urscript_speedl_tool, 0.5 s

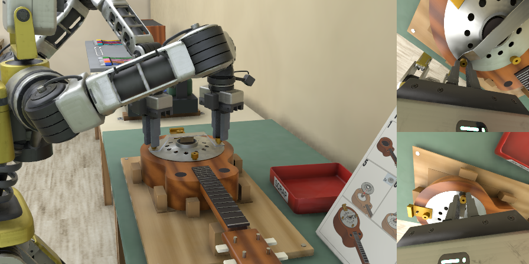R 57 386 1156, 0 100 0, 69 0 -72, 16. L -115 386 1107, 0 100 -1, 69 0 -72, 16. Base. Camera 485, 0 31 95, 100 0 0

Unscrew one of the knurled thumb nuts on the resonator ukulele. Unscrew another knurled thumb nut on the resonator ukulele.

speedl(in_tool([0.000, 0.000, 0.000, 0.00, 0.00, 0.34]), a=5) # right
rq_move(184) # right
speedl(in_tool([0.001, 0.000, 0.000, 0.01, 0.00, 0.34]), a=5) # left
rq_move(184) # left
set_base([0.000, 0.000, 0.000])
